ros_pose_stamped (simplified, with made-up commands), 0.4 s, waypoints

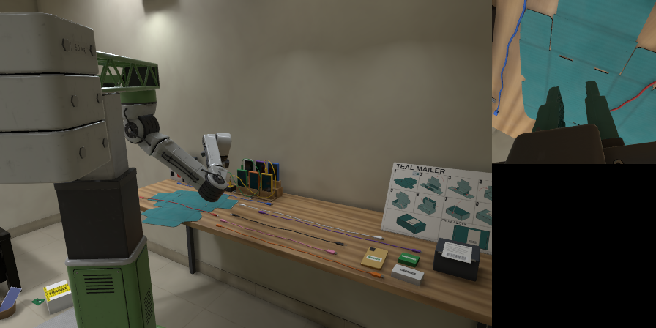R 649 -266 144, 32 20 -93, -94 -6 -33, 26. Base. Camera -970 -422 626, 97 0 -25, 0 -100 -3
pose: {position: {x: 0.6486, y: -0.2659, z: 0.1442}, orientation: {x: -0.725, y: 0.662, z: -0.051, w: 0.184}}
gripper: {position: 0.0258}
base: {forward: 0.0000, left: 0.0000, turn_left: 0.000}

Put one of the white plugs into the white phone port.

pose: {position: {x: 0.5909, y: -0.3608, z: 0.1281}, orientation: {x: -0.587, y: 0.753, z: 0.073, w: 0.287}}
